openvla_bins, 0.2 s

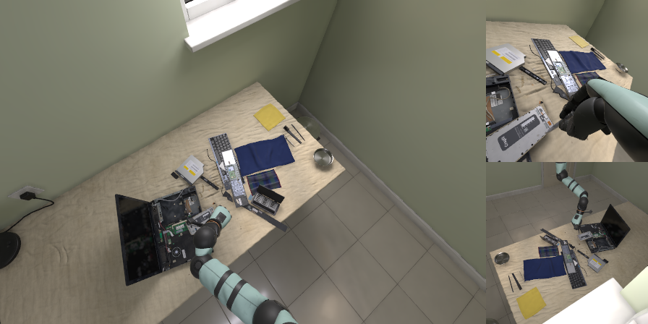R -121 249 872, -22 41 89, 54 -71 46, 0, tips 15 38 124, 21 53 125, 5 51 124, -12 43 55, -28 40 51. Base. Camera 1777, 0 -38 -93

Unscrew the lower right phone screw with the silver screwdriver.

128 128 128 128 128 128 0 128 128 128 128 129 129 128 128 128 128 128 128 128 128 128 128 128 128
